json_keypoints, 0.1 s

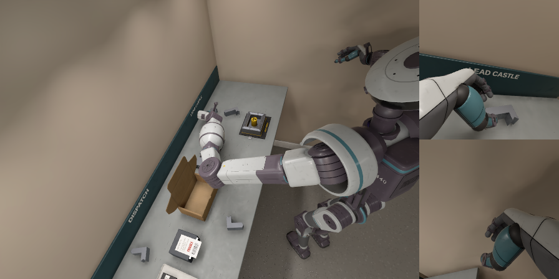R 612 -437 368, 72 44 -54, 53 -85 0, 42, tips 22 27 153, 34 90 154, 9 89 154. L 885 375 89, 55 -46 -69, -61 -79 5, 44, tips 21 -26 153, 33 -90 154, 9 -91 155. Base. Camera -244 632 1204, 63 -12 -77, -38 -91 -17
{"right": {"points": [526.4, -490.7, 432.5, 596.0, -410.9, 368.0, 628.9, -464.0, 368.1], "thumb": [21.8, 26.5, 153.0], "index": [33.6, 89.5, 154.4], "middle": [9.4, 89.3, 154.2]}, "left": {"points": [818.5, 430.7, 172.6, 865.1, 349.5, 90.9, 904.3, 400.5, 88.0], "thumb": [21.4, -25.6, 153.4], "index": [33.4, -90.1, 154.5], "middle": [9.0, -90.6, 154.9]}, "base": [0.0, 0.0, 0.000]}

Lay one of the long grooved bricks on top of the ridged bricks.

{"right": {"points": [526.4, -490.7, 432.5, 596.1, -411.0, 367.9, 628.9, -464.0, 368.0], "thumb": [21.4, 26.1, 153.0], "index": [33.6, 89.4, 154.4], "middle": [9.3, 89.8, 153.8]}, "left": {"points": [814.1, 435.7, 168.8, 860.8, 352.5, 89.3, 900.4, 403.1, 85.5], "thumb": [21.4, -26.0, 153.4], "index": [33.4, -90.2, 154.4], "middle": [8.9, -90.2, 154.8]}, "base": [-0.1, 0.1, 0.000]}
